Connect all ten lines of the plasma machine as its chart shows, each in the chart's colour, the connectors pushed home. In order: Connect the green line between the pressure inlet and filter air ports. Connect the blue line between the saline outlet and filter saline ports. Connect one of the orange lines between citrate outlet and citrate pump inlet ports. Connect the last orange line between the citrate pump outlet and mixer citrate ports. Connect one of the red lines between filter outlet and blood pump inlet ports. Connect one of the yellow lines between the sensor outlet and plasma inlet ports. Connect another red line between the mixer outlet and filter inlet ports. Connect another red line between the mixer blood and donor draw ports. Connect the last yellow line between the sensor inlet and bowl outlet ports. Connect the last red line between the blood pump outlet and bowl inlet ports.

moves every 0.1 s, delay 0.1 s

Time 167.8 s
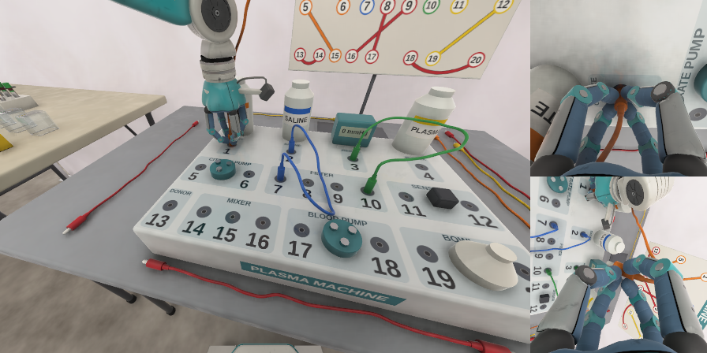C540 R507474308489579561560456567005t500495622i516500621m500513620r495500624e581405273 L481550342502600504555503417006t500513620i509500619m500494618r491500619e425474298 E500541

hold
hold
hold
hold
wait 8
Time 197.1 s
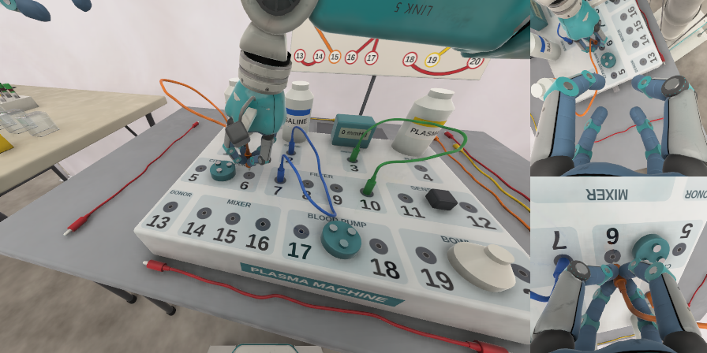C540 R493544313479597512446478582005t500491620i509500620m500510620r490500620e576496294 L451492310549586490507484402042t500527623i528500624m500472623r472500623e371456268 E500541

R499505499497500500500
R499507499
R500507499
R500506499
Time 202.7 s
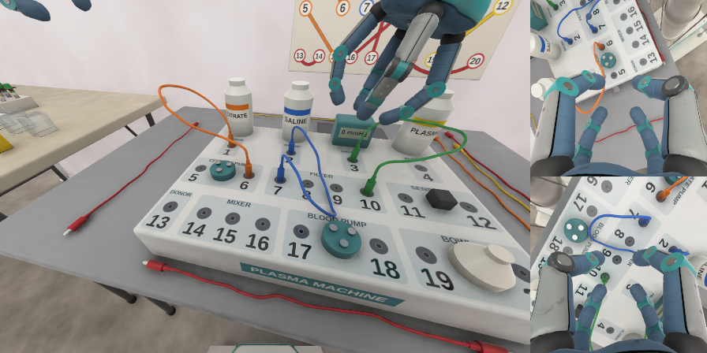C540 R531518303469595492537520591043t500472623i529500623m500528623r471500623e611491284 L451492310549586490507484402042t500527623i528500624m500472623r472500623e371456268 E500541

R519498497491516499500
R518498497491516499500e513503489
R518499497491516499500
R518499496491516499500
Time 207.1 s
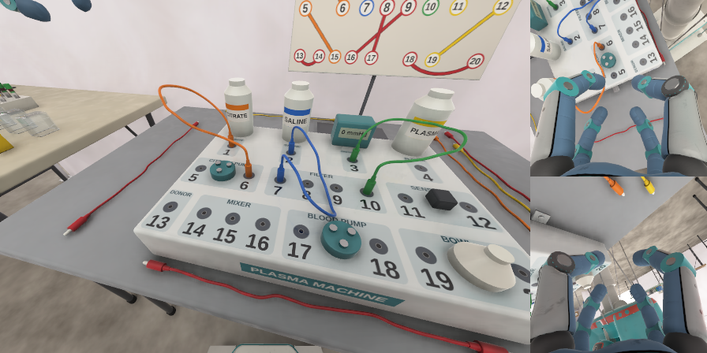C540 R614531292474574438485433427043t500472623i529500623m500528623r471500623e641473256 L451492310549586490507484402042t500527623i528500624m500472623r472500623e371456268 E500541

R511513498494511487500e498507503
R510510498495508489500e498505502
Re499503501
hold
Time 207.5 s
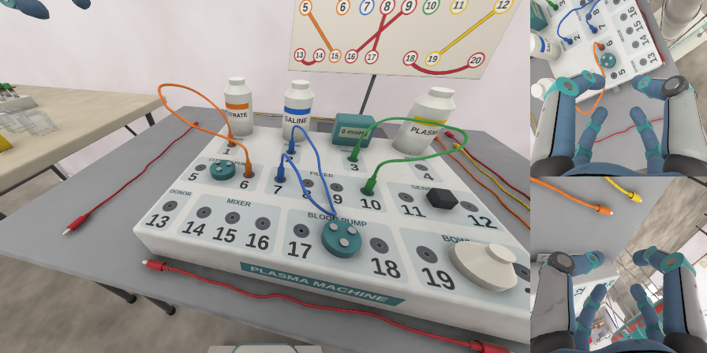C540 R619537291478572434461432438043t500472623i529500623m500528623r471500623e640474258 L451492310549587490507484402042t500527623i528500624m500472623r472500623e371456268 E500541

R499499499
hold
R503502499499503497500
R507508498496507491500
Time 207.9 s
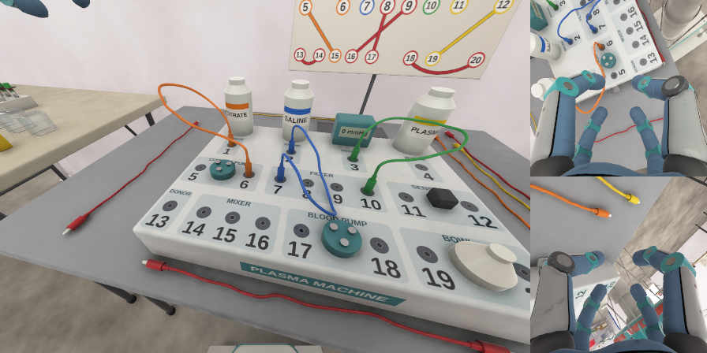C540 R619537291478572434461432438043t500472623i529500623m500528623r471500623e640474258 L451492310549586490507484402042t500527623i528500624m500472623r472500623e371456268 E500541

R511512498494510488500
R512513498494511486500
R512513498494511486500
R512513498494511486500e494504509
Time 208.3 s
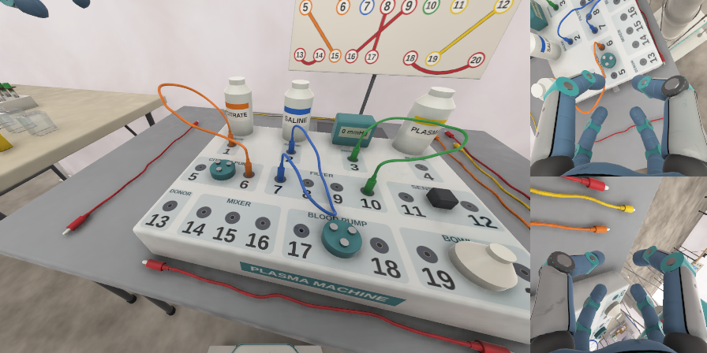C540 R623542291481570432442436450043t500472623i529500623m500528623r471500623e639476260 L451492310549586490507484402042t500527623i528500624m500472623r472500623e371456268 E500541

R514516497494510488500e493503510
R517519497495508490500
R521523496497506492500
R524526496498503495500
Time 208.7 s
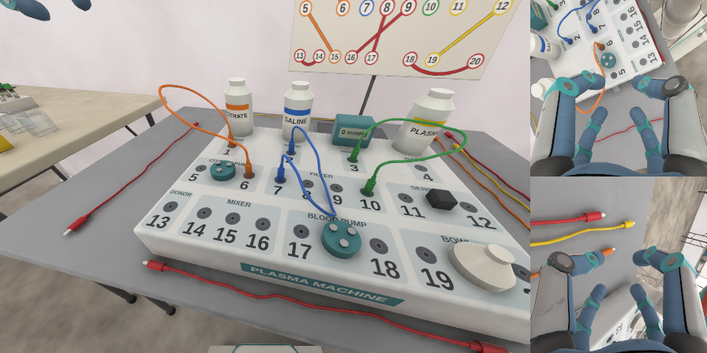C540 R630550290483567428424444466043t500472623i529500623m500528623r471500623e636479264 L451492310549586490507484402042t500527623i528500624m500472623r472500623e371456268 E500541

R521523496499501498500
R515516497
R509509499
hold
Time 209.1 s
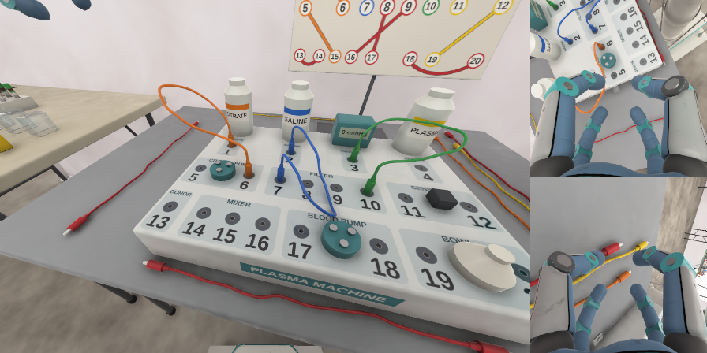C540 R638560288484566427421447469043t500472623i529500623m500528623r471500623e633487266 L451492310549586490507484402042t500527623i528500624m500472623r472500623e371456268 E500541

R500499499
hold
hold
R498502494500499500500t500505500i496500500m500495500r504500500
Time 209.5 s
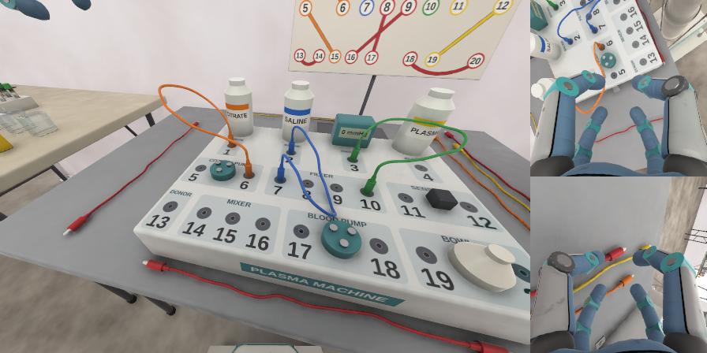C540 R639561288484567427421447469043t500472623i529500623m500528623r471500623e632488267 L451492310549586490507484402042t500527623i528500624m500472623r472500623e371456268 E500541

R496505488500498500500
R494508482500497500500i496500500m500496500
R493510479500497500500t500502499i496500499m500496499r504500499
R494511483500497500500t500509497i487500496m500487495r513500496
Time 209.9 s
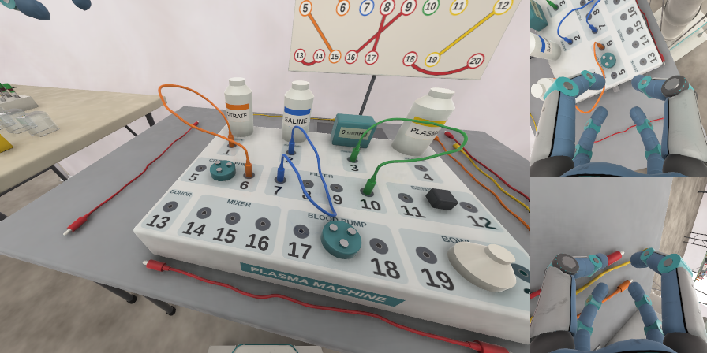C540 R638563284486567427422447467035t500476623i525500623m500524623r475500623e635487263 L451492310549586490507484402042t500527623i528500624m500472623r472500623e371456268 E500541

R497512489t500503499i496500499m500495499r504500499
R499510494t500508497i489500496m500488495r511500496
R500507497t500495502i506500503m500507503r494500503
R500503498i506500503
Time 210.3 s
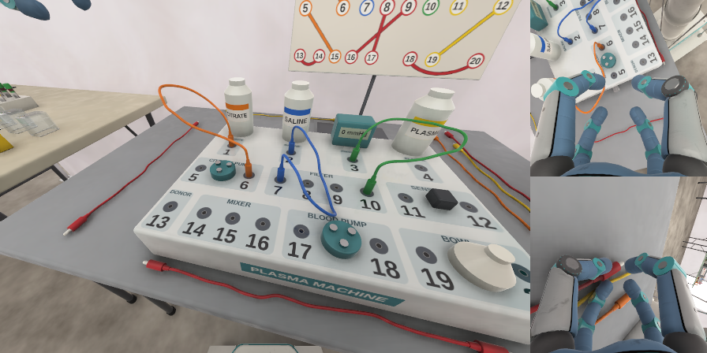C540 R636569279488567426423447465020t500482621i517500621m500516620r483500620e636488260 L451492310549586490507484402042t500527623i528500624m500472623r472500623e371456268 E500541

R500502498t500492503r490500504
Rt500500502i497500501m500498501r492500503
Rt500501502r494500503
Rt500502502i494500500m500495500
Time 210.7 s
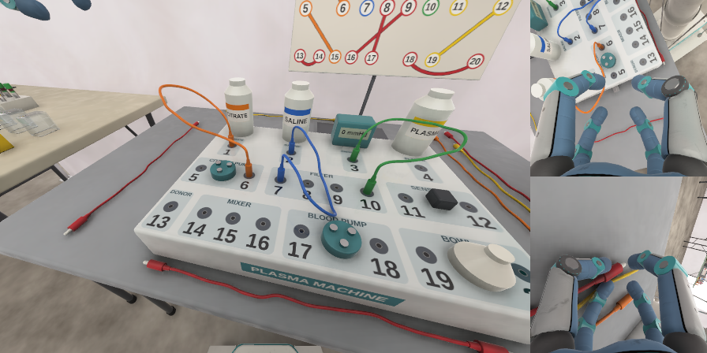C540 R636569279488567427423447465028t500481622i522500623m500522623r483500621e636489261 L451492310549586490507484402042t500527623i528500624m500472623r472500623e371456268 E500541

Rt500501501i494500500m500495500
Rt500498500i494500499m500495500r494500502
Ri494500500m500495500
Ri494500500m500494500
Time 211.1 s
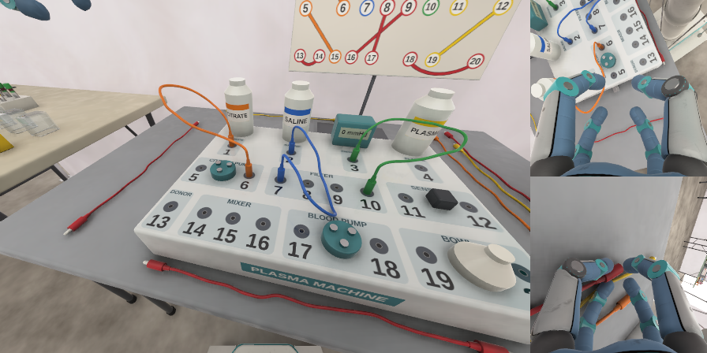C540 R636569279488567427423447465019t500483623i515500624m500516623r484500621e636488260 L451492310549586490507484402042t500527623i528500624m500472623r472500623e371456268 E500541

Ri495500500m500494500
Ri494500500m500494500
Ri494500499m500494499
Ri494500499m500494499
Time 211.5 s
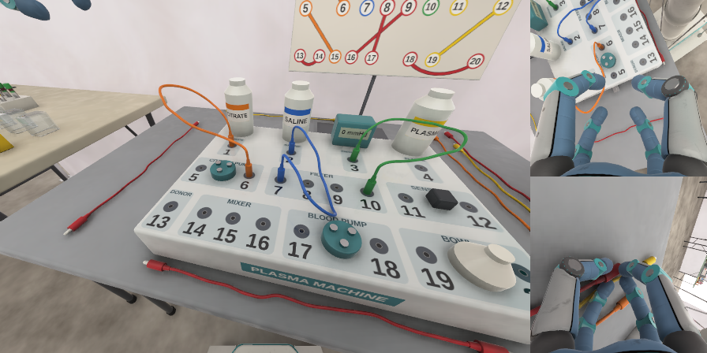C540 R636569279488567427423447465014t500482622i509500624m500510624r484500621e636489260 L451492310549586490507484402042t500527623i528500624m500472623r472500623e371456268 E500541

Ri492500502m500493501
Rm500492501
Ri492500499m500490499
Rt500505498i484500491m500486491r504500499
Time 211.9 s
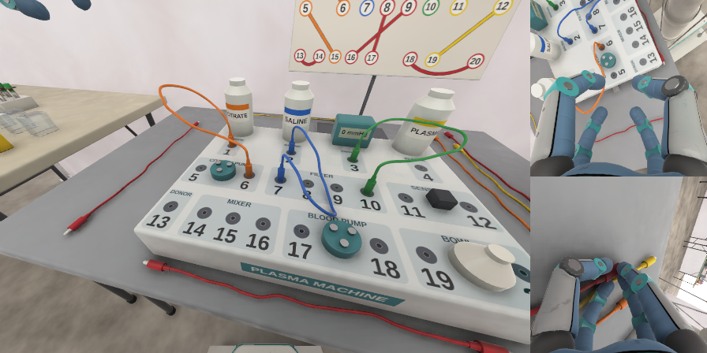C540 R636569279488567427423447465012t500482622i507500628m500507627r484500621e636488260 L451492310549586490507484402042t500527623i528500624m500472623r472500623e371456268 E500541

Rm500486490
hold
Ri485500492
hold
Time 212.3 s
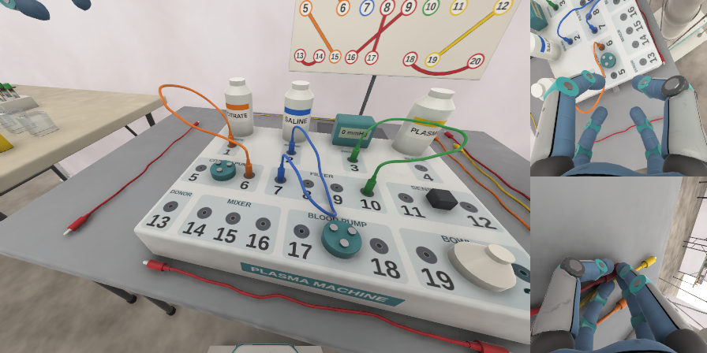C540 R636569279488567427423447465008t500484622i506500627m500506625r485500621e636489261 L451492310549586490507484402042t500527623i528500624m500472623r472500623e371456268 E500541

Rm500488493
hold
R501501498
R500494497
R500484497
R500467499500499501500t500503499i483500492m500487494r504500499
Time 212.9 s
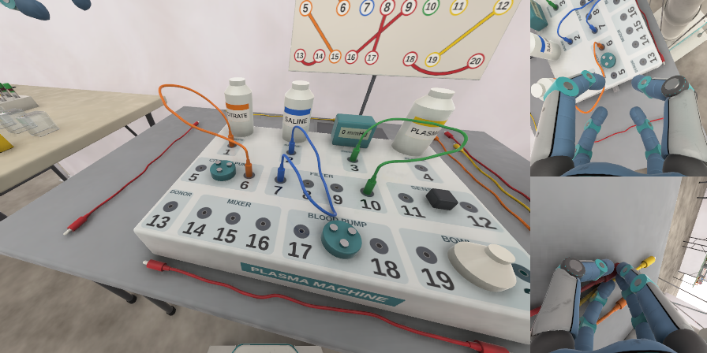C540 R636568278488567426423447465007t500484621i506500627m500505624r485500621e637488260 L451492310549586490507484402042t500527623i528500624m500472623r472500623e371456268 E500541

R500453501501499501500t500504499i481500491m500486493r506500498
R500446504502498501500t500505498i480500490m500484492r507500497
R501444507503497502500t500506497i478500488m500482491r509500496
R502445511504497503500t500507497i476500487m500480490r510500495
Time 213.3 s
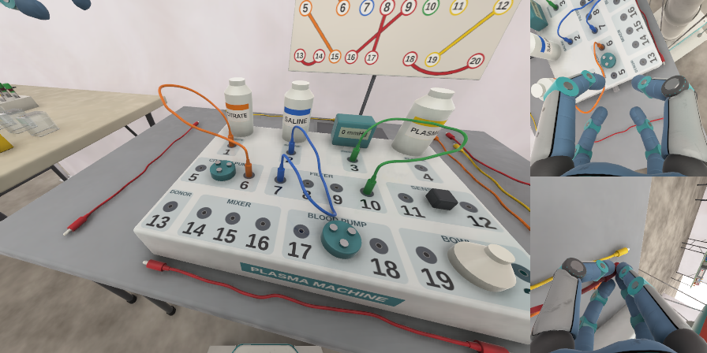C540 R636550279489568427424447462005t500485622i506500628m500504625r485500621e641476256 L451492310549586490507484402042t500527623i528500624m500472623r472500623e371456268 E500541

R502446514505496504500t500508497i474500486m500479489r511500495
R503446517506495505500t500507497m500479488r510500495
R504447518506494505500t500505498i475500480m500483485r509500496e498475501
R503447519507493505500t500496504i496500495m500502498r495500504e495469505
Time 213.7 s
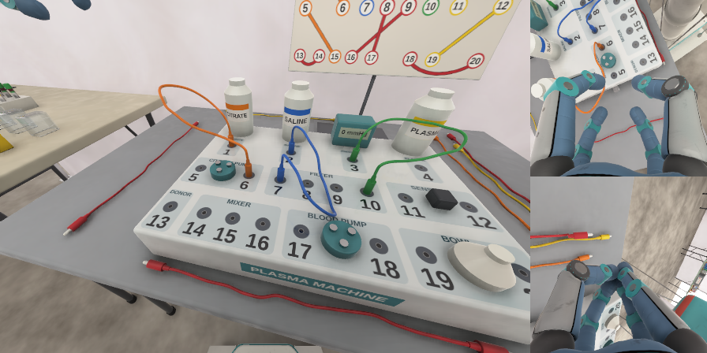C540 R637527286489573432430446453000t500491619i507500628m500500625r491500619e643464253 L451492310549586490507484402042t500527623i528500624m500472623r472500623e371456268 E500541

R503448519508493506500t500498504r497500504e492464506
R503448518509492507500t500499503e491464503
R503447517510491507500t500503501m500501500r502500502e490464502
R503455513510491506500t500505500r504500500e491470500
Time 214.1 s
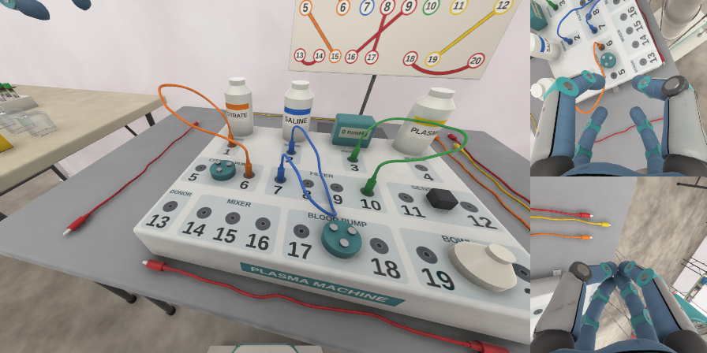C540 R639504295490580440441447439000t500489623i509500626m500502623r488500623e640449254 L451492310549586489507484402042t500527623i528500624m500472623r472500623e371456268 E500541

R501476506506495504500t500505500r505500500e495484499
Rt500506500r506500499
Rr506500499
R500500499r507500499
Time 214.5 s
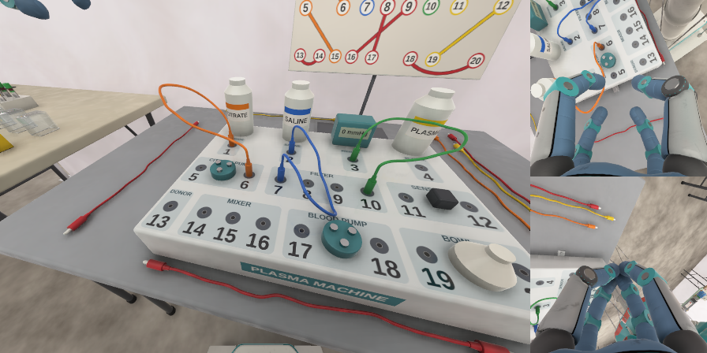C540 R640493298489584447449449430000t500493624i509500626m500504624r490500624e638441254 L451492310549586490507484402042t500527623i528500624m500472623r472500623e371456268 E500541

R499504498499501499500t500506496i488500494m500492496r508500496
R499511496498502499500t500506497i489500495m500493497
R498524493497504498500t500499498i497500496m500500498r501500497
R498535491495506496500t500486500i511500498m500514499r489500499
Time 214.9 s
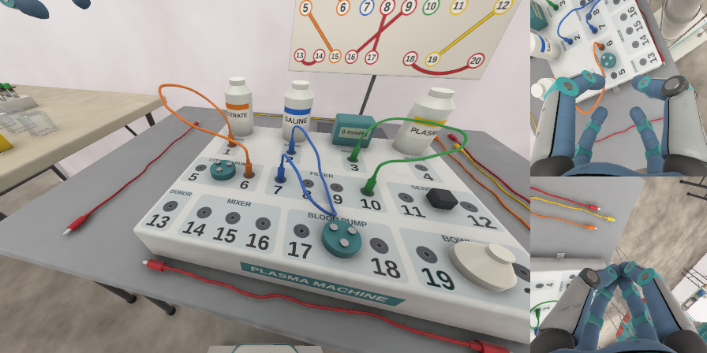C540 R639495298489583446448449432000t500494624i508500626m500505624r491500624e638442254 L451492310549586490507484402042t500527623i528500624m500472623r472500623e371456268 E500541

R498542490494507495500t500479499i520500498m500523499r482500499
R498547490493507495500t500480500m500522500r482500500
R499549490493508495500
R499550490493508495500
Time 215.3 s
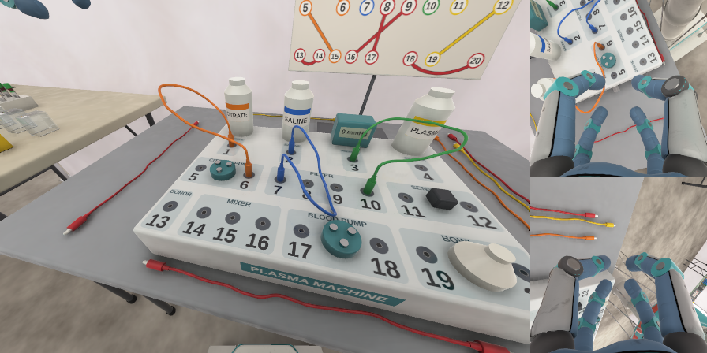C540 R638514294489579439438447442032t500476624i522500623m500522623r478500623e639448257 L451492310549586490507484402042t500527623i528500624m500472623r472500623e371456268 E500541

R499550490493508495500e494521517
R499550490493508495500
R500549490493508495500
R500548490494507496500
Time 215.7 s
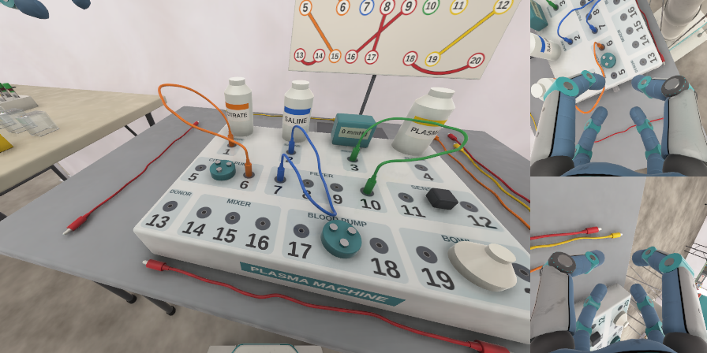C540 R638536289487572432428446457044t500471624i528500624m500529623r471500623e636458264 L451492310549586490507484402042t500527623i528500624m500472623r472500623e371456268 E500541

R499544490495505496500
R499538492497504497500
R500527494498503498500
R500516496
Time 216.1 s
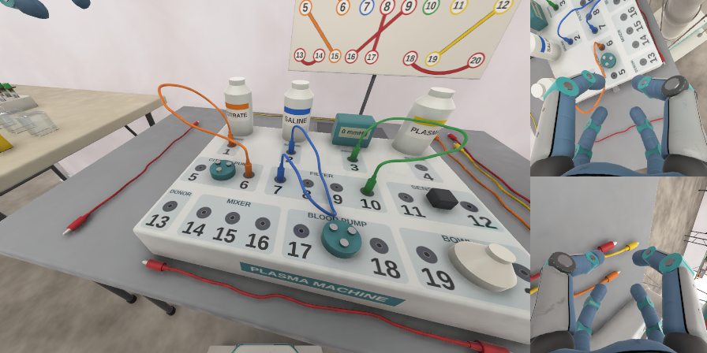C540 R637556285484567428421447468044t500471624i528500624m500529623r471500623e633472270 L451492310549586490507484402042t500527623i528500624m500472623r472500623e371456268 E500541

R500506498
R500501499
hold
hold
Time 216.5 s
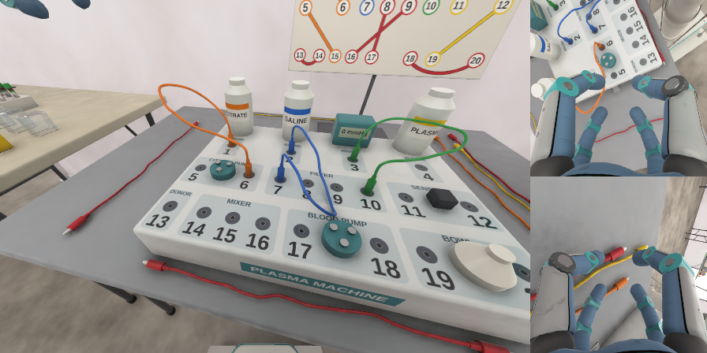C540 R637561284484567427421448469044t500471624i528500624m500529623r471500623e632476270 L451492310549586490507484402042t500527623i528500624m500472623r472500623e371456268 E500541

R498501494500498500500t500505500i495500500m500496500r505500500
R495504487500496501500t500505498i494500498m500495498r506500498
R493507481500494501500t500511496i485500494m500485495r515500494
R493510479500494500500t500503499i496500499m500497499r503500499
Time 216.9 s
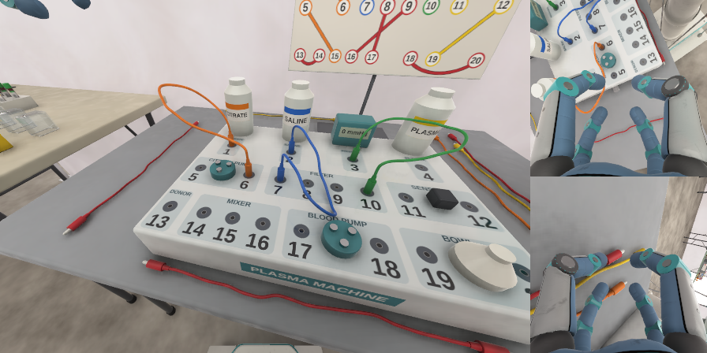C540 R636563280486567427422447466036t500476623i524500623m500525622r476500622e633475269 L451492310549586490507484402042t500527623i528500624m500472623r472500623e371456268 E500541

R495511484500496500500t500508497i489500496m500490496r510500496
R498511490500498500500t500496502i505500503m500505503r495500503
R499510495t500496502i506500503
R499507497m500506503
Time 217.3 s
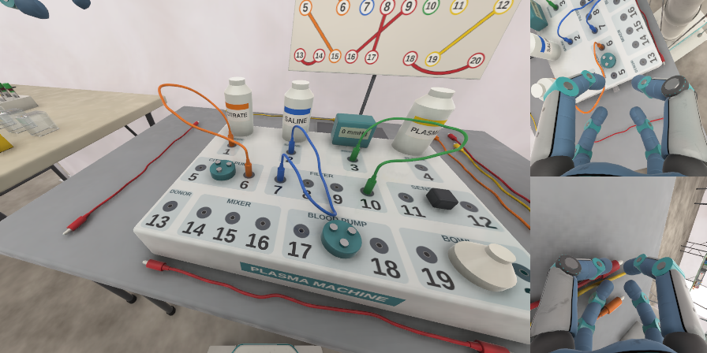C540 R635568275491566426424447462026t500480622i518500621m500519621r481500621e634476267 L451492310549586490507484402042t500527623i528500624m500472623r472500623e371456268 E500541

Ri504500501r493500503
Rt500503501i495500500m500496500r499500503
hold
Rt500503501m500495500r499500503
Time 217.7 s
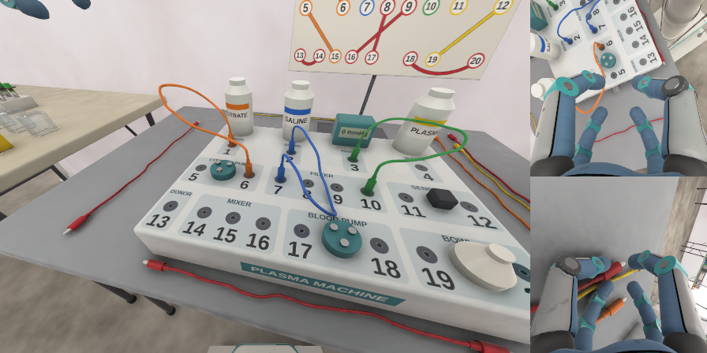C540 R634568275490567426424447462028t500480622i521500623m500522623r484500621e634476268 L451492310549586490507484402042t500527623i528500624m500472623r472500623e371456268 E500541

Ri495500500m500495500r500500502
Rt500498500i495500500m500495500r495500502
Ri495500500m500495500
Ri494500500m500495500
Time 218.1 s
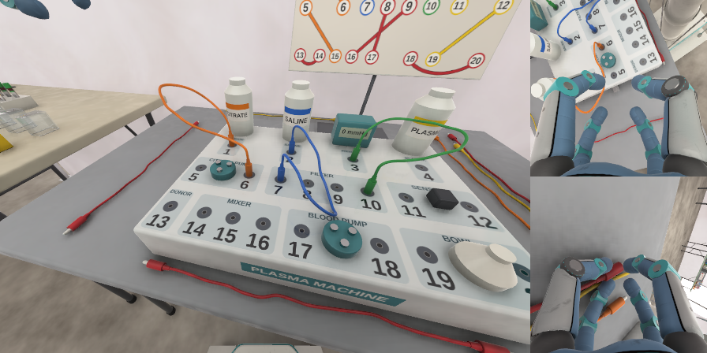C540 R634568275490567426424447462021t500482623i515500623m500516623r485500621e634476268 L451492310549586490507484402042t500527623i528500624m500472623r472500623e371456268 E500541

R502502496i494500500m500495500
Ri494500500m500495500
Ri494500500m500495500
Ri494500500m500495500
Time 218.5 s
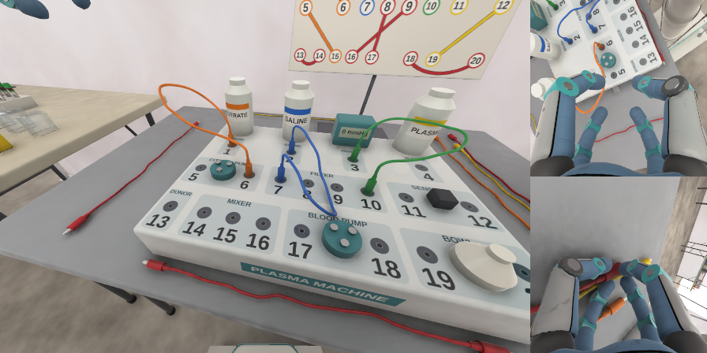C540 R634569275490567426424447462016t500481622i509500624m500511623r485500621e634476268 L451492310549586490507484402042t500527623i528500624m500472623r472500623e371456268 E500541

Ri493500501m500494500
Ri492500501m500494499
Ri492500499m500492501
Ri496500498m500491500
